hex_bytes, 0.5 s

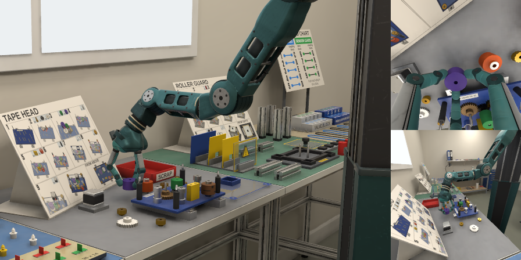R -174 497 1802, 1 100 -1, 99 -1 15, 38, tips 0 -28 152, 24 14 152, -23 13 152. Base. Camera 1401, 0 19 98, 100 -3 0

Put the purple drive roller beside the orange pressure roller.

8367C19758017FF812D81800800800800800800800800800800800800
